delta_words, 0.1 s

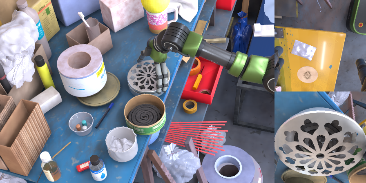R -86 1212 1094, -29 95 -11, 46 4 -89, 126, tips 0 -83 140, 12 81 142, -12 82 142. L 28 1584 554, 0 100 0, 94 0 -34, 126, tips 0 75 145, 12 -74 147, -12 -74 147. Camera 2527, -8 76 64, 99 11 0

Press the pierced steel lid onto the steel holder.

R right 1 down 4 near 1 tipaway 1 tipleft 3t500520507i500485506m500484506 L right 0 tipaway 0
